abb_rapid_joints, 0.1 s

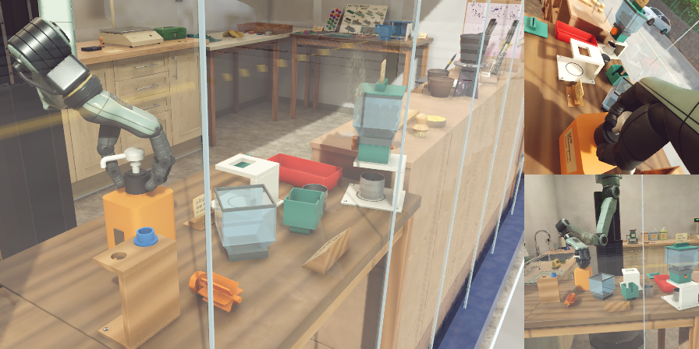R joints 51 21 96 40 -110 -72, 484 -298 151, 0 0 -100, 79 62 0, 36, tips 20 28 148, 28 83 150, 5 82 150, -16 77 146. Torso joints 821. Camera 1003 -984 490, -35 86 -37, 92 38 1
MoveAbsJ [50.7,21.0,95.9,40.1,-110.3,-72.1], vmax, fine, tool0;
g_MoveTo 35.7;
Set_thumb [19.9,27.9,148.5];
Set_index [27.9,83.2,149.9];
Set_middle [5.0,82.3,149.8];
Set_ring [-15.9,76.6,145.5];
Set_torso [821.0];

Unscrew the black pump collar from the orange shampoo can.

MoveAbsJ [50.7,21.0,95.9,40.1,-110.3,-72.0], vmax, fine, tool0;
g_MoveTo 22.3;
Set_thumb [20.0,29.4,148.5];
Set_index [27.8,82.7,149.9];
Set_ring [-15.9,76.5,145.5];
